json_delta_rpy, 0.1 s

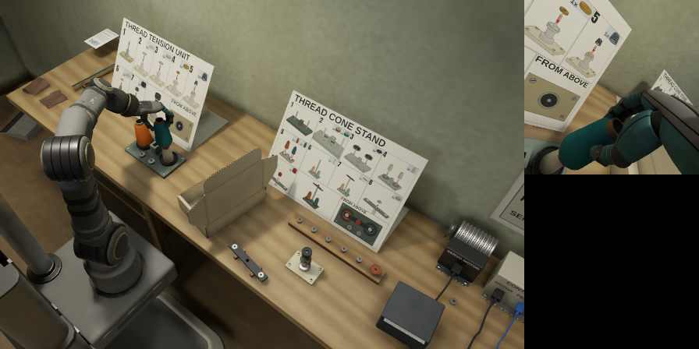R 419 184 173, 13 -9 -99, 86 -49 15, 33, tips 13 15 104, 20 61 105, 6 61 105. Base. Camera -126 -649 1108, 49 40 -78, 63 -77 0

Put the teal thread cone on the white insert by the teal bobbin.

{"arm": {"position": {"x": -0.4, "y": -0.2, "z": -2.2}, "grip": 0.23}}
